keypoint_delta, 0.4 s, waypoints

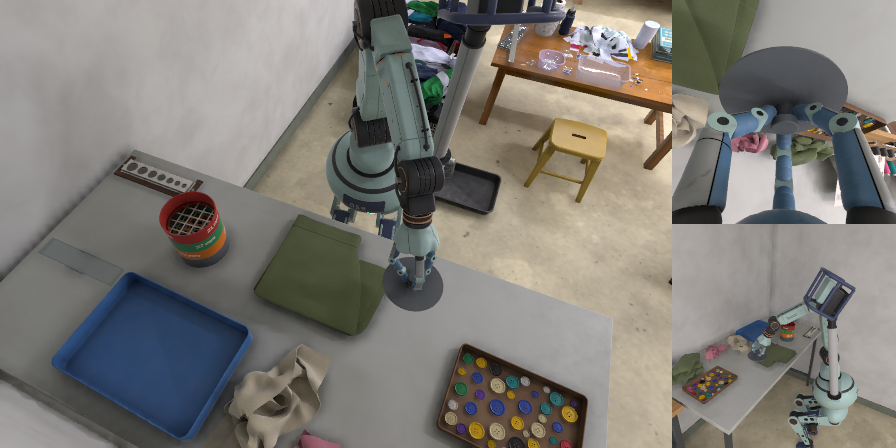R 173 823 429, 5 92 -40, 89 -23 -41, 21, tips 0 -18 146, 16 9 146, -16 9 146. Base. Camera 968, 0 82 58, 100 0 0

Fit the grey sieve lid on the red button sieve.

R415482529500498500470505504t500508497i489493494m510494495 B500500500
